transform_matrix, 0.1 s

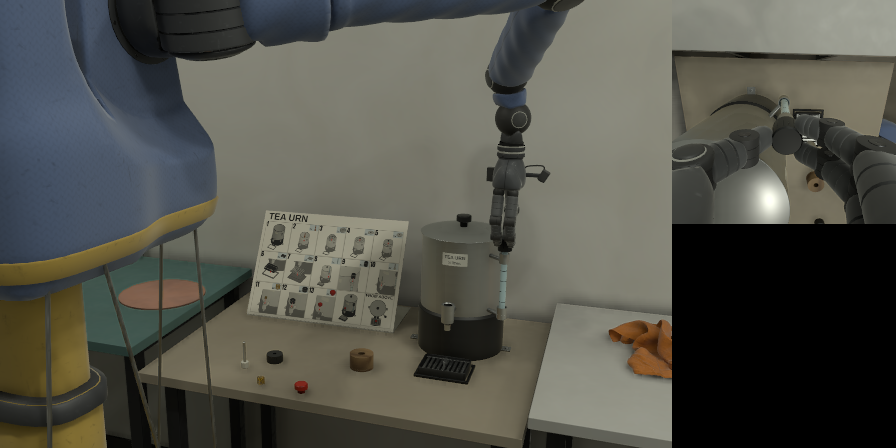R 843 -456 316, -2 0 -100, -99 -11 2, 19, tips 0 -22 176, 15 20 178, -15 21 178. Base. Camera -774 -907 779, 85 46 -26, 48 -88 -1
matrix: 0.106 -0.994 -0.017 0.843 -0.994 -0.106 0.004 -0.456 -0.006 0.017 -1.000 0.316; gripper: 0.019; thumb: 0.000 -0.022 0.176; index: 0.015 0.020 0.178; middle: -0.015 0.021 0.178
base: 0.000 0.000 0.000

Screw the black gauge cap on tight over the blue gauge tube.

matrix: 0.225 -0.974 -0.010 0.843 -0.974 -0.225 0.001 -0.455 -0.003 0.009 -1.000 0.311; gripper: 0.005; thumb: 0.000 -0.007 0.171; index: 0.015 0.009 0.174; middle: -0.015 0.009 0.174
base: 0.000 0.000 -0.001
